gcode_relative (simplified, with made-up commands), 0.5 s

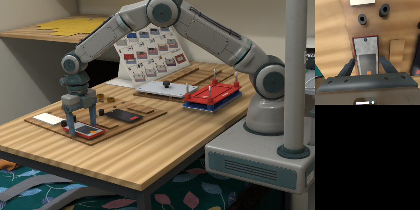R 607 278 870, 0 0 -100, -14 -99 0, 79. Base. Camera -539 1342 1461, 58 -75 -33, -80 -59 -7

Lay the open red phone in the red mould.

G91 G1 X0.0 Y0.0 Z0.0 A-0.1 B0.0 C0.0 S59.6
